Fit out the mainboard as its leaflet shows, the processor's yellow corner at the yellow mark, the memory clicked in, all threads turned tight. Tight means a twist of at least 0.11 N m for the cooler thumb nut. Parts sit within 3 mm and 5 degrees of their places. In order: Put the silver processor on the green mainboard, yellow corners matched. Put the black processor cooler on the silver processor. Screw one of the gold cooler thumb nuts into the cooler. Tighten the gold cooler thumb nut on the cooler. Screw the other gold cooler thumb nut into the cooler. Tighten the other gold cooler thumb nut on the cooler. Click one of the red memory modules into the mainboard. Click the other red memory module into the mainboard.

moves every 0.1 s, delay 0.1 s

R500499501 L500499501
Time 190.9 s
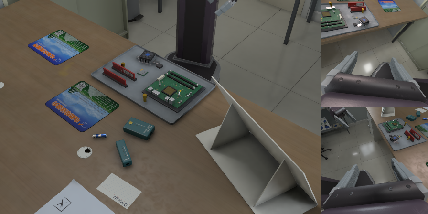C544 R467690679551559438424498435094e439587716 L559706626427567487475491596094e602598636

B502502498
B509507491
R501500500 B518515482
B527522474
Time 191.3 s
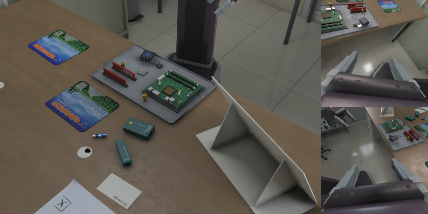C544 R467690679551559437423498436094e439587715 L558705625427567488476492597094e602598634

B535528467
B542533460
B548538454
L500500499 B552540450
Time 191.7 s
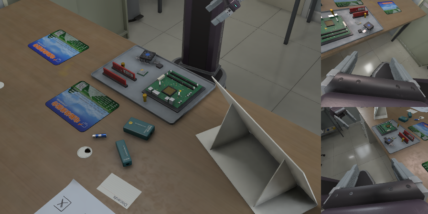C544 R469690667544559432417498444094e444587708 L553706603426567496487491599094e598598612

B554541449
B554542449
B552541450
B549538453
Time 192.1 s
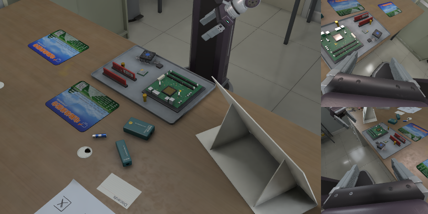C544 R469690652534559427410498456094e450587696 L544706578426567506500491600094e588598577

B544534457
B538530464
B531525470
B522518478
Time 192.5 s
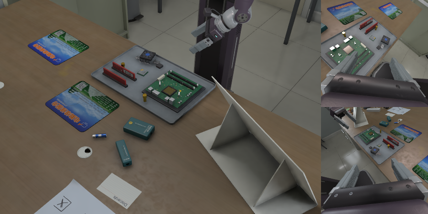C544 R467690639525559423405498468094e453587685 L532706556427567515512491599094e576598550

B513510487
hold
hold
hold
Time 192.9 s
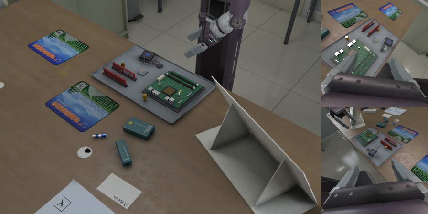C544 R465690635521559422404498472094e454587681 L527706549428567518517491598094e571598541

hold
hold
hold
hold
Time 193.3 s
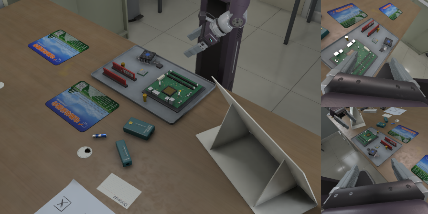C544 R465690635522559422404498472094e454587681 L527706550428567518517491598094e571598541

hold
L506496497502494500500
L513493491505487499500
L524489483508477498500
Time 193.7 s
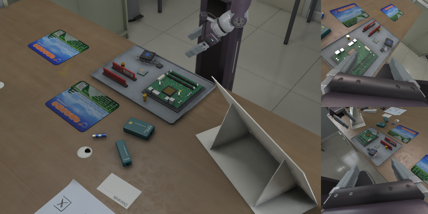C544 R465690635522559422404498472094e454587681 L529705548427567515511489599094e572598541

L532486477511469498500
L536484475513464499500
L537483474514463501500
L537483473514463502500
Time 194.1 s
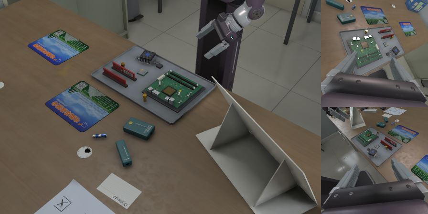C544 R465690635522559422404498472094e454587681 L542699539426567493466473590094e584592545

L537483473514463503500
L538483473513462504500
L539483473513462505500
L539483473513462507500
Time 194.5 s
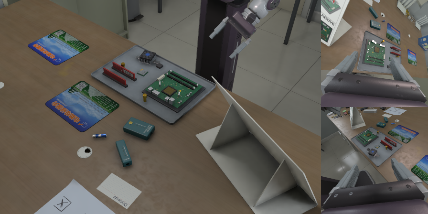C544 R465690635522559422404498472094e454587681 L558692527434567468428455553094e595585551

L539483474512463508500
L540484474511463509500
L540483474510463510500
L540483474509462512500
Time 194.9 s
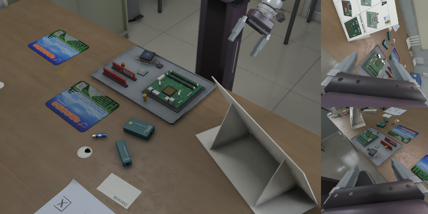C544 R465690635522559422404498472094e454587681 L575685516448567447420440501094e600579558

L540483474509462512500
L540483475508464513500
L538483476506465513500
L530487482504472510500
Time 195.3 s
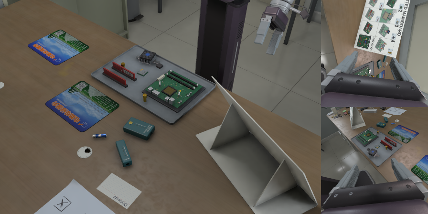C544 R465690635522559422404498472094e454587681 L591678506467567433445429456094e600574563

L520491488502481506500
L510495494501490503500
hold
hold
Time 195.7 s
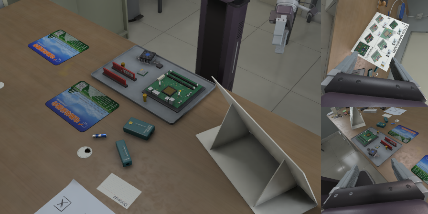C544 R465690635521559422404498472094e454587681 L598675501478567429463427443094e600572564

hold
R500502500 L500501500
R500507500e500508500 L500507500e501507499
R500515501e500515500 L500515500e502515498
R500522501e498522501 L500523501e503522496
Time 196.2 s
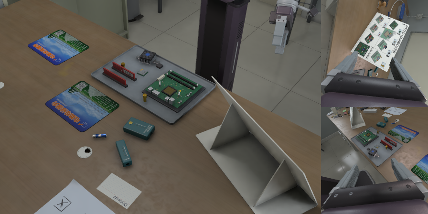C544 R465691635522559422404498472094e454589681 L598676501478567429463427443094e600573564

R500522500e497522500 L500522501e502521498
R500519500e499520500 L500519500e501520500
R500518500e501518500 L500517500e500518501
R500518501e501519500 L500518501e500519500
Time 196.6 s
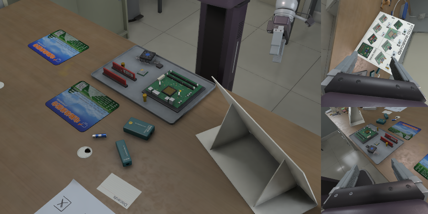C544 R465700635522559422404498472094e453598681 L598686501478567429463427443094e600582563

R500517501e500518500 L500517501e500518501
R500518500e500518500 L500517500e500518500
R500518500e500519500 L500518500e501519500
R500516500e501517500 L500517500e500518501
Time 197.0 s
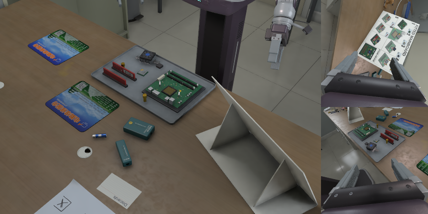C544 R465708635521559422404498472094e453606681 L598693501478567429463427443094e600590563

R500512501e504512499 L500512501e498514505
Le498508506
hold
hold
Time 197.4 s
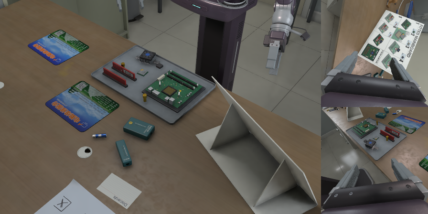C544 R465713635521559422404498472094e454611681 L598699501478567429463427443094e600596564

L500500500
hold
L498500501500502500500
L492502504500508498500
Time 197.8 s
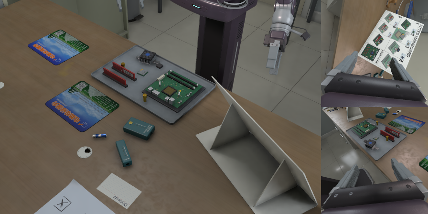C544 R465713635521559422404498472094e454611681 L598699501478567429463427443094e599596564

L484504508500515495497
L473508514499526491500
L465510518499534489500
L460511521498538488500
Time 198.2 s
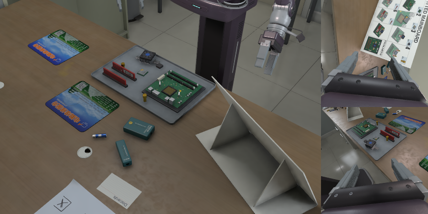C544 R465713635521559422404498472094e454611681 L590701505466569436442431457091e599596564

L460511521497539488496
L461512521496539488500
L461512522496539488497
L461512522495540489500
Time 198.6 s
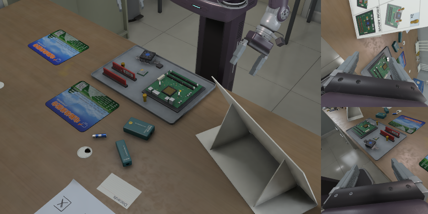C544 R465713635521559422404498472094e454611681 L575706513451574454419442494087e596598560

L463512522494540490500
L464511522493540490500
L463511522493540491496
L464511521492540491500
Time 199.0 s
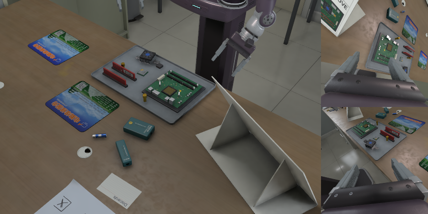C544 R465713635521559422404498472094e454611681 L557712523444581482425460552079e588599556

L465511521492540492500
L466511521492539493500
L466512521491539493496
L466511520491540494500
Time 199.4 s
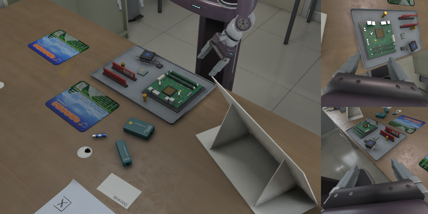C544 R465713635521559422404498472094e454611681 L544716531449586501457474586080e575601553

L467510519491540495500
L467511519491540496500
R501499500 L467511519490540496495
L467510518490539496500
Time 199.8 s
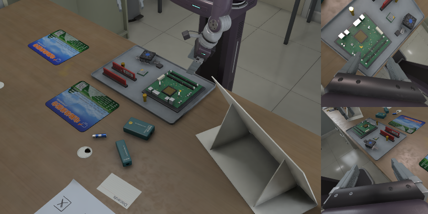C544 R465713635521559422404498472094e454611681 L528722540463592517518489598070e560604552

L467510517491539497500
L467510516491539498500
L467510516491539498496
L467510516491539499500
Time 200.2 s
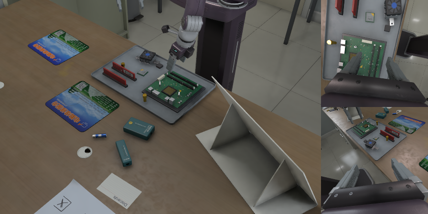C544 R465713635521559422404498472094e454610681 L514727548480596520569500572066e544607556

L467510516491539499500
L467510516491540499500
L466510516491540500496
L466510515491540500500
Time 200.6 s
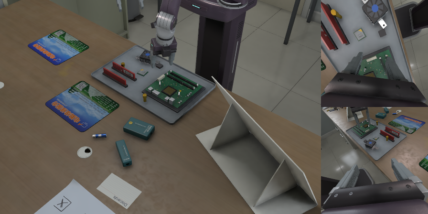C544 R465713635521559422404498472094e454610681 L499732554493599515598504521062e529612563

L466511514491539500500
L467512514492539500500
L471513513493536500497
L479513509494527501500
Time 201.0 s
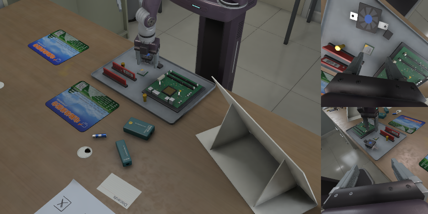C544 R465713635521559422404498472094e455610681 L485737561500600505593502464059e518618572

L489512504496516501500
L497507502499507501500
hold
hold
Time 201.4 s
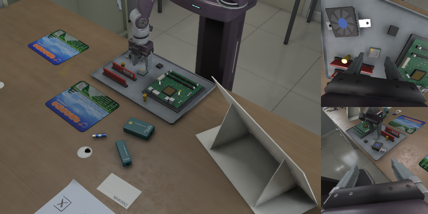C544 R465713635522559422404498472094e455610681 L480741563500600500583500445060e512623575

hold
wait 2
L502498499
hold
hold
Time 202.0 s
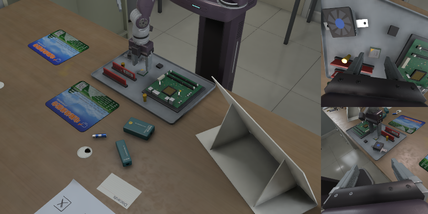C544 R465713635522559422404498472094e454611681 L481741563500600500584500445060e513623575

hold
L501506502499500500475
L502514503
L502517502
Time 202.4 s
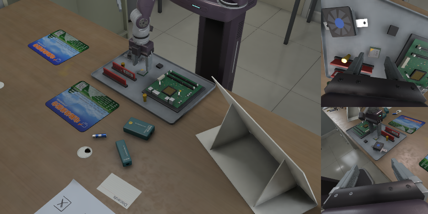C544 R465713635522559422404498472094e454610681 L481741562500600500584500445060e512624575

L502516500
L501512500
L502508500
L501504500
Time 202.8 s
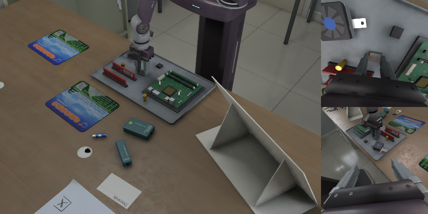C544 R465713635522559422404498472094e454610681 L481749563500600500584500445035e510629575

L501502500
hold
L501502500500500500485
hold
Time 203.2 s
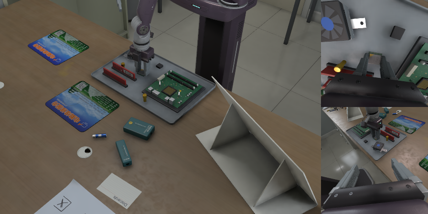C544 R465713635522559422404498472094e454611681 L481749563500600500584500445035e510630575

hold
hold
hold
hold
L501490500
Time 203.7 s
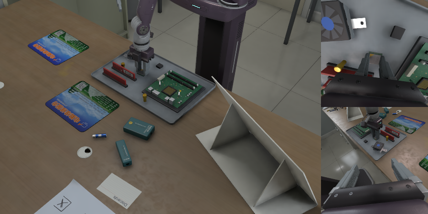C544 R465713635522559422404498472094e454611681 L481749563500600500584500445029e510630575

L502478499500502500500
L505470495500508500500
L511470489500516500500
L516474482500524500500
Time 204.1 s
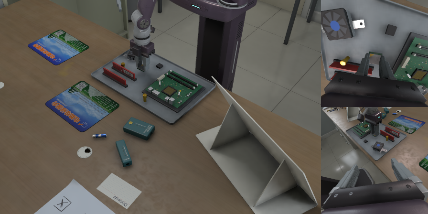C544 R465713635522559422404498472094e454611681 L482741562499600500579500438029e513623575

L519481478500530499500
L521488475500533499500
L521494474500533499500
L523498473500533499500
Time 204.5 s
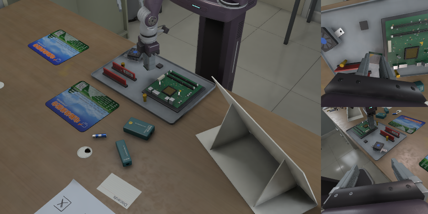C544 R465713635522559422404498472094e454611681 L490734552499600500545500411029e520616570

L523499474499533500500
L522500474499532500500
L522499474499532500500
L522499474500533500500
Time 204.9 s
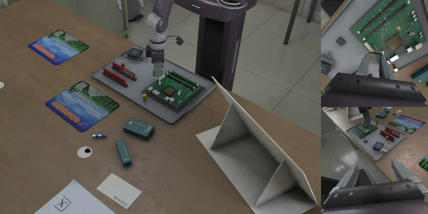C544 R465713635522559422404498472094e454611681 L499734541500600500499500400029e525616563

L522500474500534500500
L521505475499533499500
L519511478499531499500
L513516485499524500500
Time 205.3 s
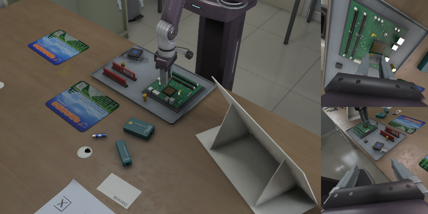C544 R465713635522559422404498472094e454611681 L506734532500600501457500410029e531617556

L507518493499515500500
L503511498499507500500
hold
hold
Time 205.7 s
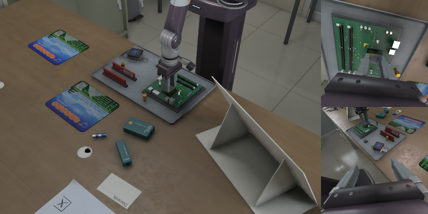C544 R465713635522559422404498472094e454611681 L510741527500600500436500423029e532622551

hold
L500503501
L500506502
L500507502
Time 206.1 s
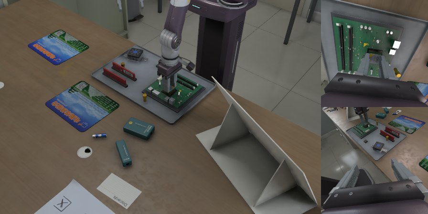C544 R465713635522559422404498472094e454611681 L510742528500600500436500423029e532622551

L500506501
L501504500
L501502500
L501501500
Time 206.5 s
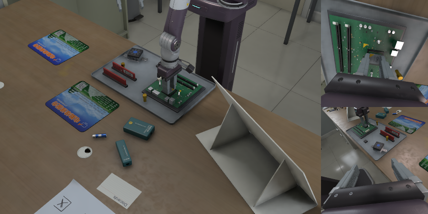C544 R465713635522559422404498472094e454611681 L509744528500600500436500423029e531624551

hold
hold
L501500500500500500510
L501500500500500500508
hold
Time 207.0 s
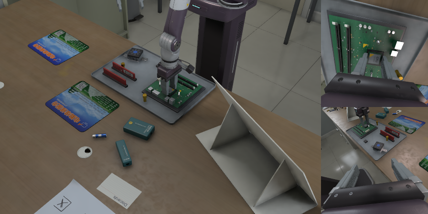C544 R465713635522559422404498472094e454611681 L509744528500600500436500423039e531625551

hold
L501494500
L501484500
L499479504501494501500
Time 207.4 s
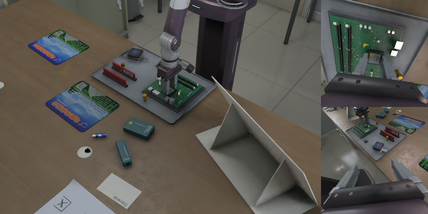C544 R465713635522559422404498472094e454611681 L509744528500600500436500423037e531624551

L497482511504484502500
L494487518506473503505
L491490522509464503500
L490493525510460503505
